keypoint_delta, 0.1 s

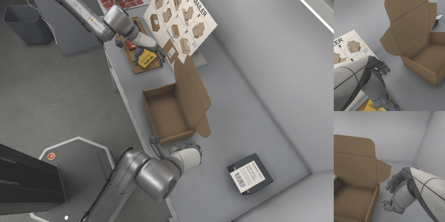R 114 661 173, -9 88 46, 99 1 16, 30, tips 15 28 134, 25 74 135, 7 74 135, -12 75 132. L -8 725 562, 5 99 -16, -100 3 -8, 92, tips 10 3 134, 25 -106 135, 7 -105 135, -11 -105 131. Base. Camera 1622, 9 90 42, 100 -10 0

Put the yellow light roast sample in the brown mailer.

R500500500504501501495501499t500500500i500499500m500501500r500500500 L500504515492500518493501483t500500500i500501500m500500500r500501500
